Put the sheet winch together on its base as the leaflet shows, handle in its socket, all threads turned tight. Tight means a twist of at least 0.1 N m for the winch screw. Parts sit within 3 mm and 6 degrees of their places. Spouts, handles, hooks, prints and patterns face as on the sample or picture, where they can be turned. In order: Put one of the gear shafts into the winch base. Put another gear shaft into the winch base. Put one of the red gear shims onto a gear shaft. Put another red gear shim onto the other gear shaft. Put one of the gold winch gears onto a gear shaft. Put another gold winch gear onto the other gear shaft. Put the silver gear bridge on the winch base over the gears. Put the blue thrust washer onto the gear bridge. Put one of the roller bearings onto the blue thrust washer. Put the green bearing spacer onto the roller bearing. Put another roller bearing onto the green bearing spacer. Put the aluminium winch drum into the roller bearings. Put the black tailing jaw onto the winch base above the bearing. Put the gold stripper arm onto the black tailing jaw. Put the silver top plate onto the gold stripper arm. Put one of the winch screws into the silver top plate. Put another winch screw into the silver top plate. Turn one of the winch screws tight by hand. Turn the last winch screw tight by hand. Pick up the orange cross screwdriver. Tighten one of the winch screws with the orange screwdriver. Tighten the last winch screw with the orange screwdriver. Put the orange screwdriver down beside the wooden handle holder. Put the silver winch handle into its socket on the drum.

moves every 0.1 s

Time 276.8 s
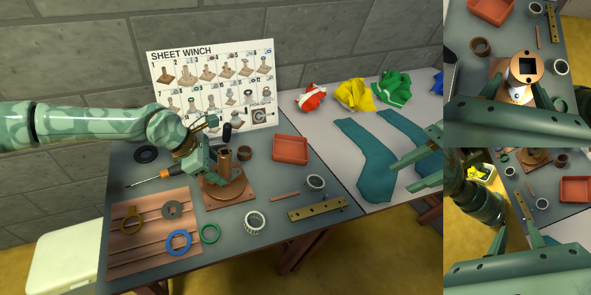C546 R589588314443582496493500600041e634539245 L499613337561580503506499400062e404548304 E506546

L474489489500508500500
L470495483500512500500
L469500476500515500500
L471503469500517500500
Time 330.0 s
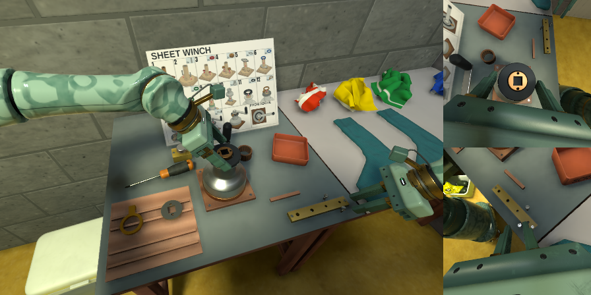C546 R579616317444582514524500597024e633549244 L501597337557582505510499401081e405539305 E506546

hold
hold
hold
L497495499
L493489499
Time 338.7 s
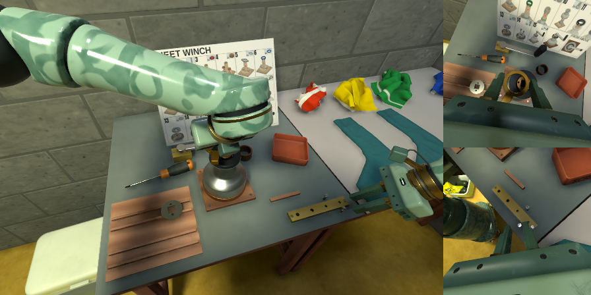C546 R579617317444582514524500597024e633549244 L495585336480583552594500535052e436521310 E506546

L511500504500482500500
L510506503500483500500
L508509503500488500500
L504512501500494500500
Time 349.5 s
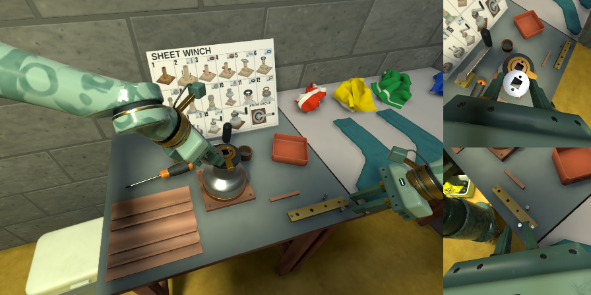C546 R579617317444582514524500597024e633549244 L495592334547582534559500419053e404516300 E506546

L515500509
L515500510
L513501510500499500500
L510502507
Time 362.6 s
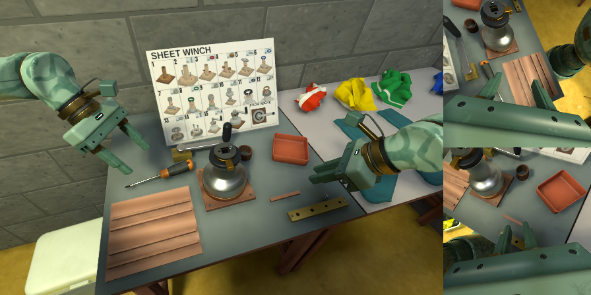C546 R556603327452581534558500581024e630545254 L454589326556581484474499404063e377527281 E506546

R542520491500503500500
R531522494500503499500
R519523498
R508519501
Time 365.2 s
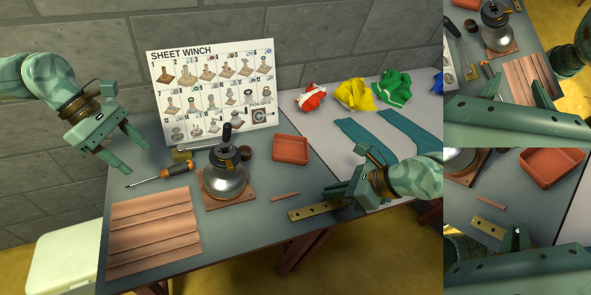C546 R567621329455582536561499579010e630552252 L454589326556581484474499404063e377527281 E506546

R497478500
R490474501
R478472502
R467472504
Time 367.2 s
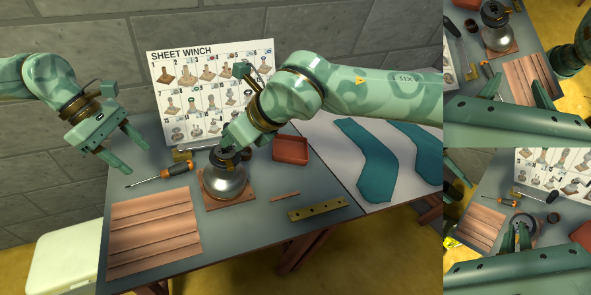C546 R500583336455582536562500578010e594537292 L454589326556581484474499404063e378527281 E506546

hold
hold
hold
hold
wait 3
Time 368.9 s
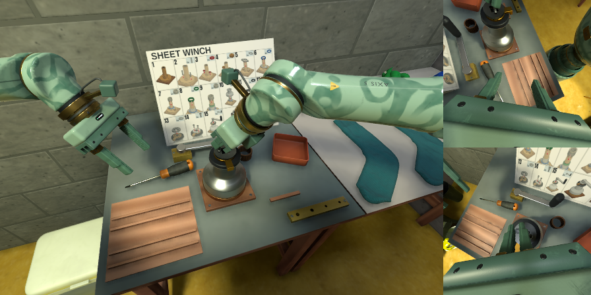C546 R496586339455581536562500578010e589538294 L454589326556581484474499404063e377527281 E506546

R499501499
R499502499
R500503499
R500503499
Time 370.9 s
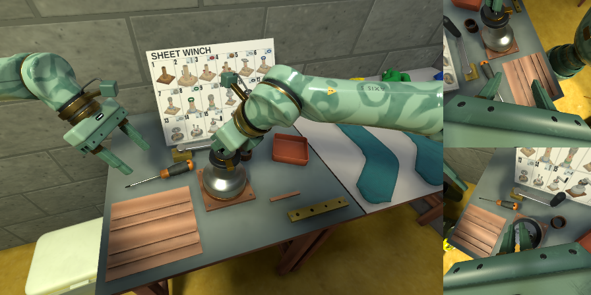C546 R495588339455581536562500578010e589539294 L454589326556581484474499404063e377527281 E506546

R500502499
R500503499
hold
hold
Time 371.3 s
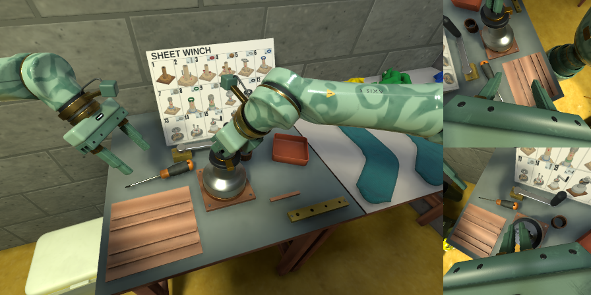C546 R495589339455581536562500578010e589540294 L454589326556581484474499404063e377527281 E506546

hold
R500500500
R500502500
R500503499
R500502499
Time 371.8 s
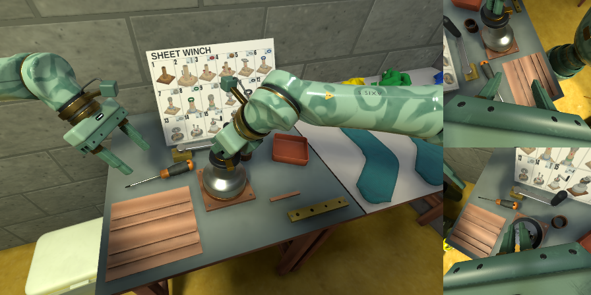C546 R495590339455581536562500578010e589540294 L454589326556581484474499404063e377527281 E506546

R500501499
hold
hold
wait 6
R500499500500500500510
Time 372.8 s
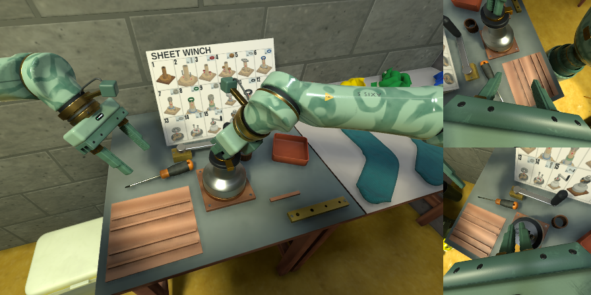C546 R495590339455581536562500578010e589541294 L454589326556581484474499404063e377527281 E506546

hold
hold
R500500499
L499499500
L494499500
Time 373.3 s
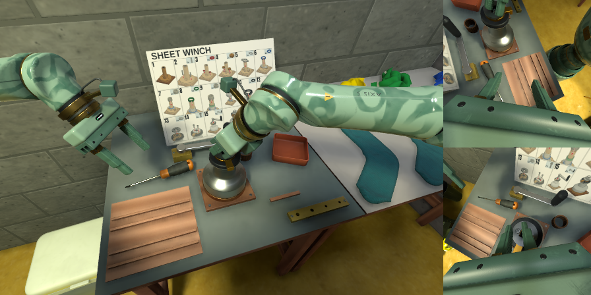C546 R495590339455581536562500578020e589541294 L453589326556581484474499404063e377527281 E506546

L488500500
L478500501
L470499502
L462499503
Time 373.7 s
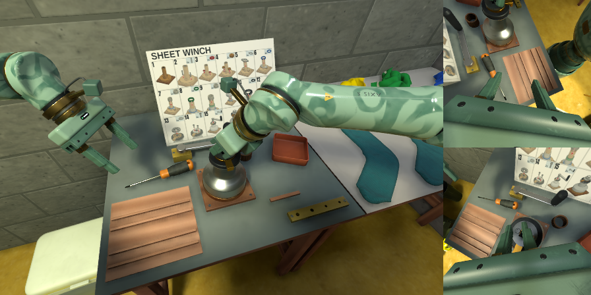C546 R495590339455581536562500578020e589541294 L445589327556581484474499404063e374529277 E506546

L458500503
L460500503
L467500502
L477499501
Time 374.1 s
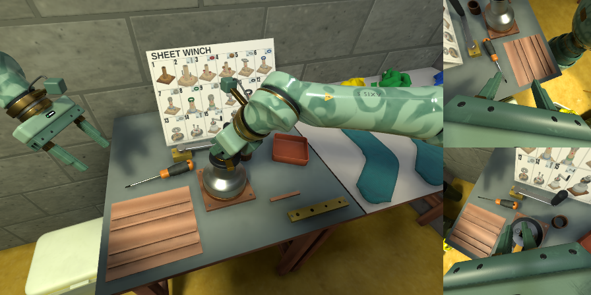C546 R495590339455582536562500578020e589541294 L430589329556581484474500404063e370531271 E506546

L486499501
L493500501
L498500500
hold
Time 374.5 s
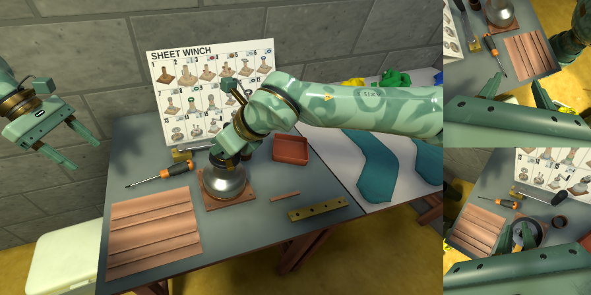C546 R495590339455582536562500578020e589541294 L424589329556581484474499404063e370531271 E506546

hold
R500498500498500497500
R501497500495500494500
R501495499493500491500
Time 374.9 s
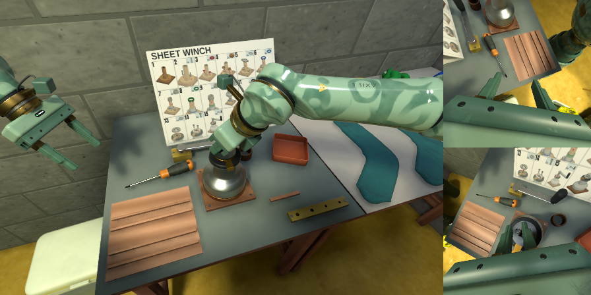C546 R495590339460586532562500578020e586538295 L424589329556581484474499404063e370531271 E506546

R501494499491501489500
R501495499490500488500
R502496499490500487500
R502498499490500487500
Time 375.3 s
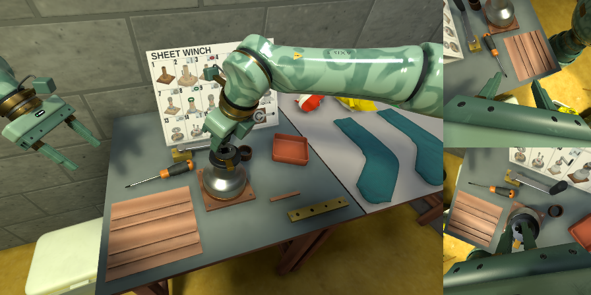C546 R496588338477595519563500578020e576531297 L424589329556581484474499404063e370531271 E506546

R501499499490500488500
R501500499490500488500
R502500499491500488500
R501499499493500490500
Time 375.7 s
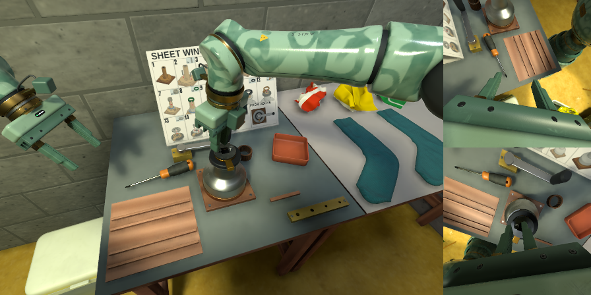C546 R496588338492600506563500578020e564526299 L424589329556581484474499404063e370531271 E506546

R501499499494500492500
hold
hold
hold
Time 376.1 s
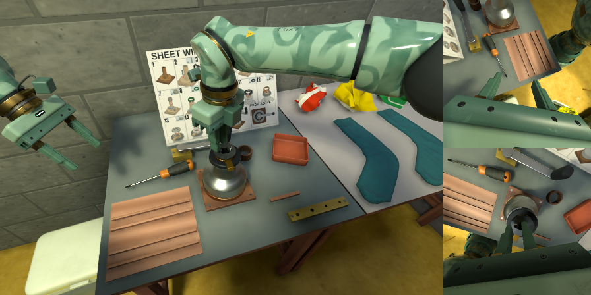C546 R497588338499600500563500578020e558525299 L424589329556581484474499404063e370531271 E506546

hold
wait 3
R500500499
R500502498500500499500
R500503497
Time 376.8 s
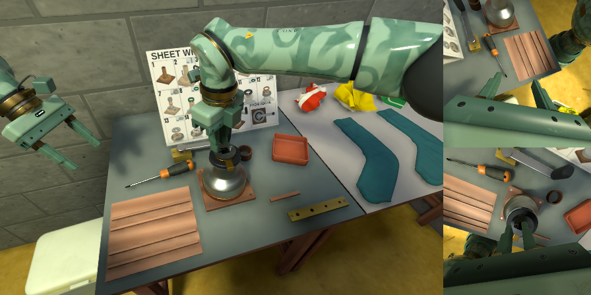C546 R497589338500600501563500578020e558525299 L424589329556581484474499404063e370531271 E506546

R499504497 L500499499500501500500
R500504498500499500500
R500505498
R500505499
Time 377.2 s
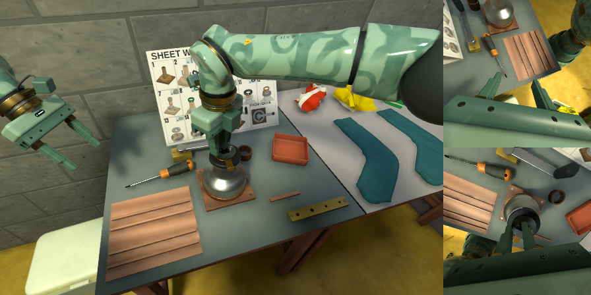C546 R496591337500600500562500578020e558526299 L424589329556581484473499404063e370531271 E506546

R500505500
R500504500
R500504499
R501505499
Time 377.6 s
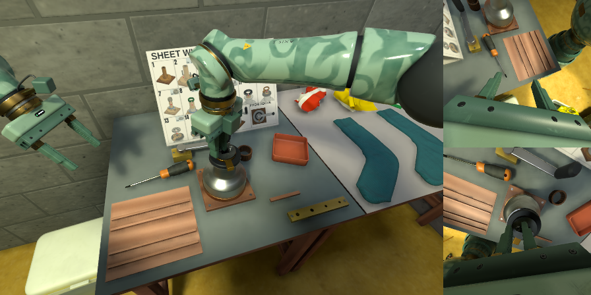C546 R496592337500600501562499578020e558527299 L424589329556581484473499404063e370531271 E506546

R500499500
hold
R500500500
hold
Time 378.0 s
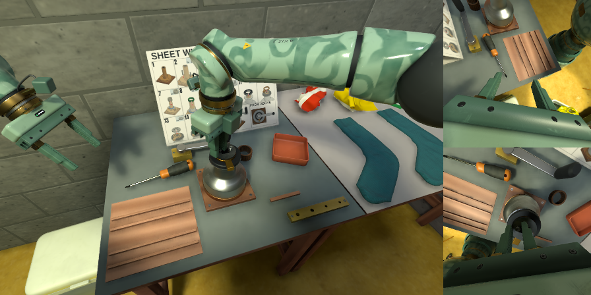C546 R496592337500600501562500578020e558527299 L424589329556581484473499404063e370531271 E506546

hold
hold
R501499499
hold
R500498500
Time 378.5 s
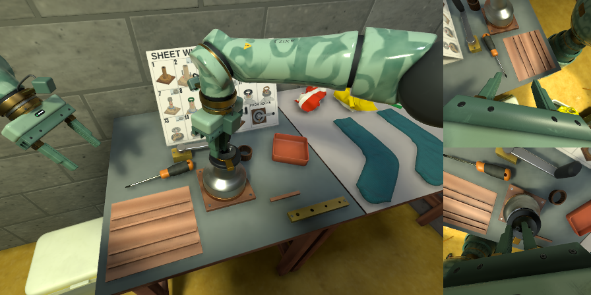C546 R496592337500600501562500578020e558527299 L424589329556581484473499404063e370531271 E506546

hold
hold
hold
R500500499500500500480
hold
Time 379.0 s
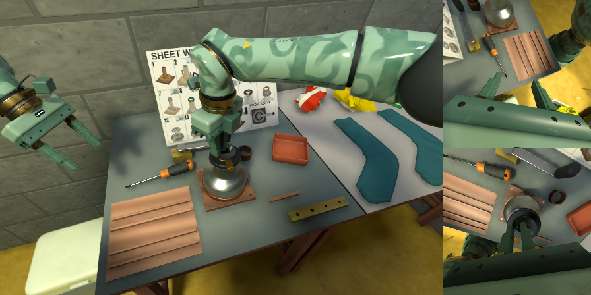C546 R496592337500600501562499578010e558527299 L424589329556581484473499404063e370531271 E506546

hold
hold
R500500498500508500500
R500500498500521500500
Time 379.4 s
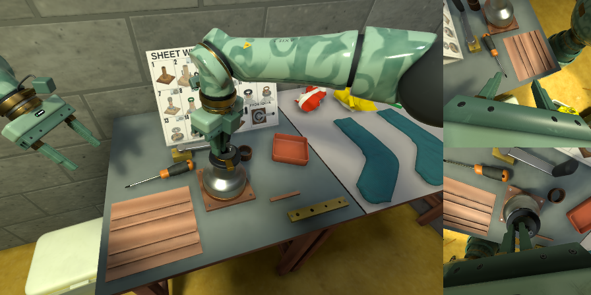C546 R496592337500600501569499573010e558527299 L424589329556581484473499404063e370531271 E506546

R500500498500533500500
R500500498500543500500
R500500498500549500500
R500499498500551500500
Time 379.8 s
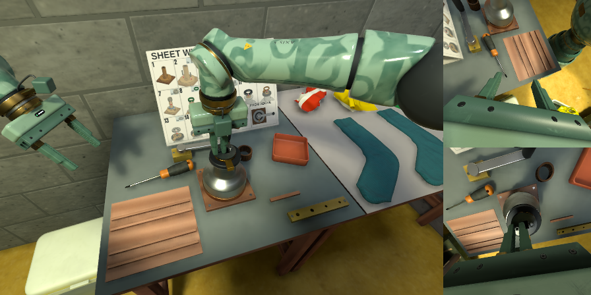C546 R496592337500600501599500516010e558528299 L424589329556581484473499404063e370531271 E506546

R500499498500551500500
R500499498500551500500
R500499498500551500500
R500499498500552500500
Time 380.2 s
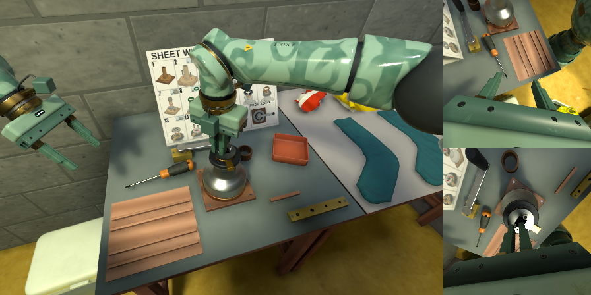C546 R497592337500600501583500444010e559530299 L424589329556581483473499404063e370531271 E506546

R500499498500551500500
R500499498500551500500
R500499498500551500500
R499499498500551501500
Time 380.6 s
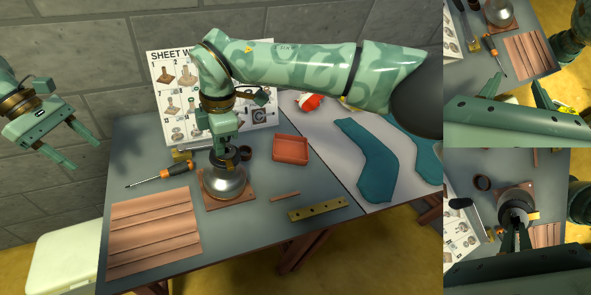C546 R497592337501600501521501402010e559532300 L424589329556581484473499404063e370531271 E506546

R499499498500551500500e502509500
R500499498500551500500
R500499498500547500500
R500499498500540500500
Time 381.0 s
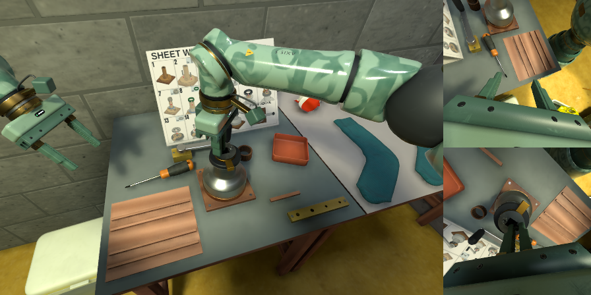C546 R497592337500600501452501412010e559535300 L424589329556581484473499404063e370531271 E506546

R499499498500528500500
R499499498500513500500
hold
hold
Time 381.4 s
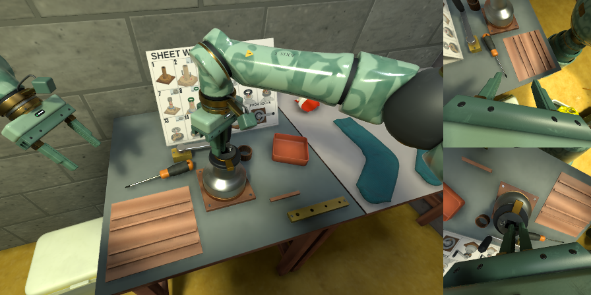C546 R496592337500600501437501422010e559536300 L424589329556581484473499404063e370531271 E506546

R500499498500500500510
R500499498500500500508
hold
hold
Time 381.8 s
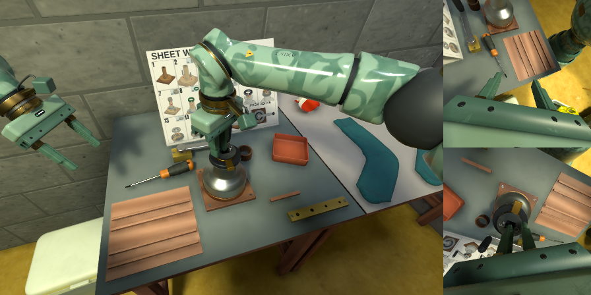C546 R496592337500600501437501423018e559536300 L424589329556581484473499404063e370531271 E506546

R500500500500497500500
R500500500500485500500
R500499499500472500500
R500499499500460500500
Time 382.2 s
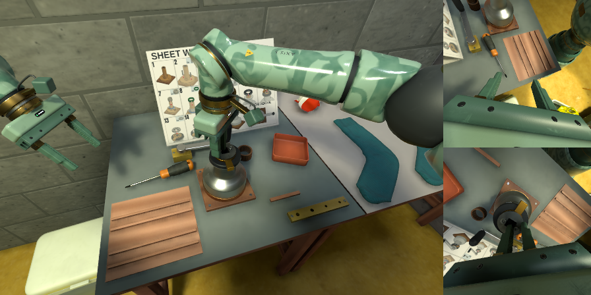C546 R496592337500600501462501407018e559535300 L424589329556581484473499404063e370531271 E506546

R500499500500451500500
R500499500500448500500
R500500499500448500500
R500499499500447500500
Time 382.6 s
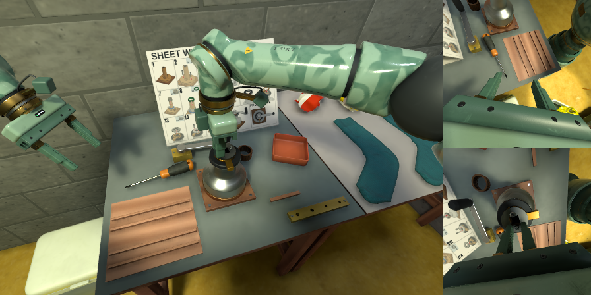C546 R496592337500600501538501407018e559532300 L424589329556581484473499404063e370531271 E506546

R500499500500447500500
R500499500500448500500
R501499500500448500500
R500499499499447500500
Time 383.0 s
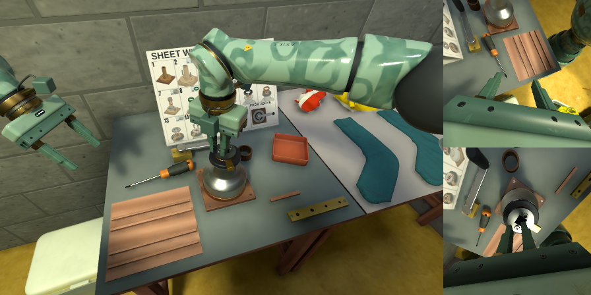C546 R496592337500600501592500462018e559530299 L424589329556581484473499404063e370531271 E506546

R500500499499447500500
R500500500500448500500
R501499500500448500500
R501499499500447500500
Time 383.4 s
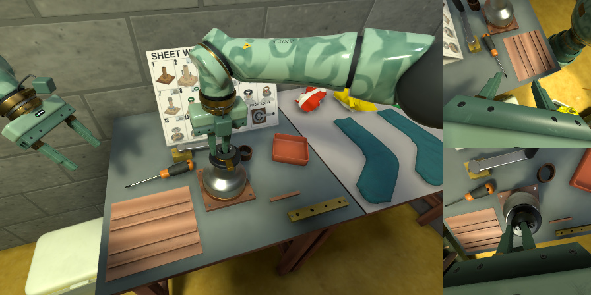C546 R496592337501600501596499530018e558528299 L424589329556581484473499404063e370531271 E506546

R500499499500447500500
R500499500500448500500
R500499500500448500500
R500500499500447500500
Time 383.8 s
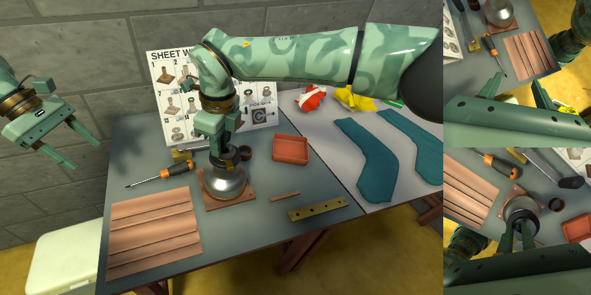C546 R496592337500600501537499593018e557526299 L424589329556581484473499404063e370531271 E506546

R500500499499447500500
R500499499499448500500
R500499500500448500500
R500499500500447500500
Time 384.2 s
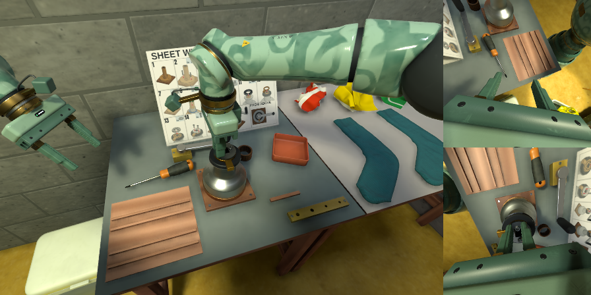C546 R496592337500600501460499592018e557524299 L424589329556581484473499404063e370531271 E506546

R500499499500447500500
R500500499500448500500
R501500500499448500500
R500499500499447500500
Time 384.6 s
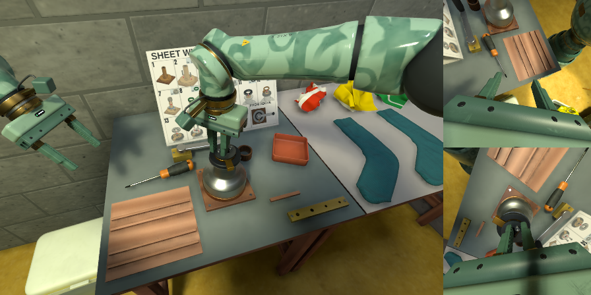C546 R496592337500600501407500536018e557523298 L424589329556581484473499404063e370531271 E506546

R500499499500448500500
R500500499500455500500
R501500500500465500500
R500499500500480500500
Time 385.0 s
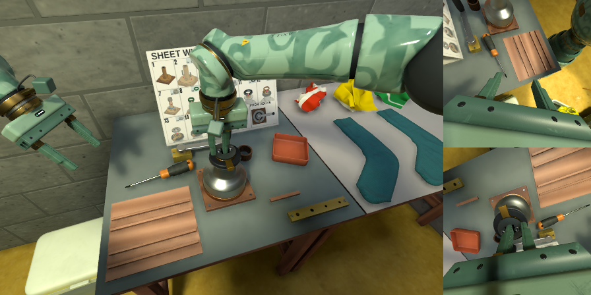C546 R496592337500600501403500477018e557523298 L424589329556581484473499404063e370531271 E506546

R500499499500493500500
hold
R500499500500500500482
hold
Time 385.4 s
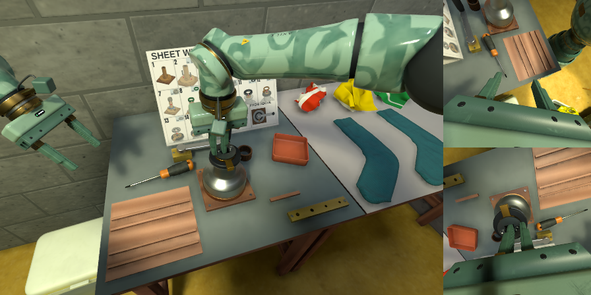C546 R496592337500600501403500474013e556523298 L424589329556581484473499404063e370531271 E506546

R500500499
R500500499
R500500499500503500500
R500500499500515500500
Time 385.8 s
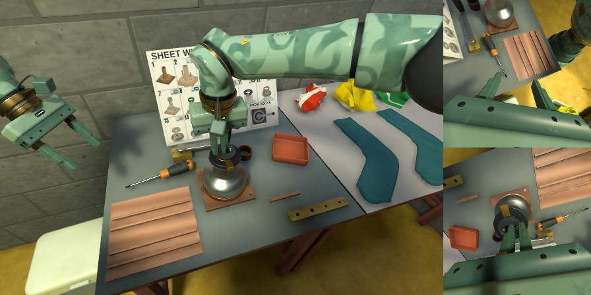C546 R496592337500600501402500478010e556523298 L424589329556581484473499404063e370531271 E506546

R500500499500529500500
R500500499500541500500
R500500499500549500500
R500500499500552500500
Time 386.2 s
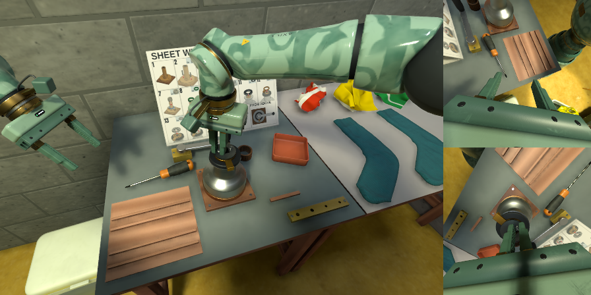C546 R496592337500600501409500541010e556523298 L424589329556581484473499404063e370531271 E506546

R500500499500553500500e502505501
R500500499501553500500
R500500499501553500500
R500500499500553500500
